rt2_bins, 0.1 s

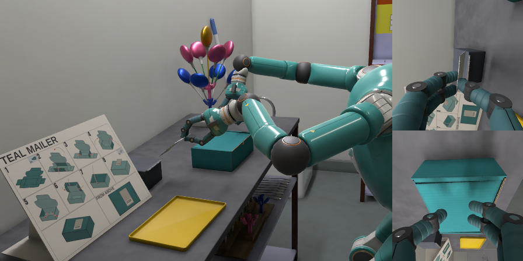R 602 -96 131, 7 47 -88, -100 6 -5, 31, tips 0 -24 145, 12 24 146, -12 22 147. L 638 266 173, 89 0 -47, -47 0 -89, 0, tips 0 6 145, 12 -6 146, -12 -7 146. Base. Camera 78 1544 593, 37 -89 -28, -93 -37 -6

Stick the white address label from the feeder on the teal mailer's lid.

0 135 125 130 122 126 127 208 128 129 128 128 127 128 128 127 128 116 116 128 128 128 128 255 128 128 128 128 128 128 128 128 128 128 128 128
